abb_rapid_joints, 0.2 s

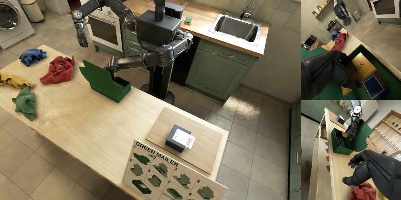R joints 64 119 -74 108 144 -60 -74, 312 -478 1002, 9 10 -99, 67 73 14, 35, tips 12 15 105, 18 63 105, 4 63 105, -11 63 102, -23 66 92. L joints 106 2 -115 82 129 -36 -31, 463 -157 949, 0 0 -100, 3 100 0, 63, tips 13 -2 105, 17 -78 106, 3 -78 105, -11 -77 102, -23 -75 92. Torso joints 689. Base. Camera 1031 438 1769, -53 -25 -81, -48 88 5
T_ROB_R: MoveAbsJ [63.6,119.3,-73.7,107.7,143.5,-60.3,-74.1], vmax, fine, tool0;
T_ROB_R: g_MoveTo 35.2;
T_ROB_R: Set_thumb [12.1,15.1,104.7];
T_ROB_R: Set_index [17.7,63.0,105.4];
T_ROB_R: Set_middle [3.7,63.0,105.3];
T_ROB_R: Set_ring [-10.8,63.3,101.9];
T_ROB_R: Set_little [-23.5,65.6,91.9];
T_ROB_L: MoveAbsJ [105.5,2.4,-114.6,82.3,129.3,-35.6,-31.3], vmax, fine, tool0;
T_ROB_L: g_MoveTo 63.3;
T_ROB_L: Set_thumb [12.7,-1.8,104.8];
T_ROB_L: Set_index [17.4,-77.7,105.7];
T_ROB_L: Set_middle [3.0,-77.8,105.4];
T_ROB_L: Set_ring [-10.5,-77.2,102.2];
T_ROB_L: Set_little [-22.7,-74.5,91.8];
Set_torso [689.3];
Set_base [0.0,0.0,0.0];

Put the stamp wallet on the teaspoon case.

T_ROB_R: MoveAbsJ [63.6,119.2,-73.7,107.7,143.5,-60.3,-74.1], vmax, fine, tool0;
T_ROB_R: g_MoveTo 35.4;
T_ROB_R: Set_thumb [12.2,14.8,104.7];
T_ROB_R: Set_index [17.8,63.0,105.7];
T_ROB_R: Set_middle [3.7,63.5,105.4];
T_ROB_R: Set_ring [-10.8,64.0,102.6];
T_ROB_R: Set_little [-23.1,65.9,91.9];
T_ROB_L: MoveAbsJ [100.8,1.6,-117.0,81.3,126.5,-31.7,-31.8], vmax, fine, tool0;
T_ROB_L: g_MoveTo 48.1;
T_ROB_L: Set_thumb [12.6,-18.4,104.8];
T_ROB_L: Set_index [17.2,-68.8,106.3];
T_ROB_L: Set_middle [3.2,-73.2,105.2];
T_ROB_L: Set_ring [-10.2,-74.2,102.3];
T_ROB_L: Set_little [-23.0,-75.8,91.9];
Set_base [0.0,-0.2,0.0];
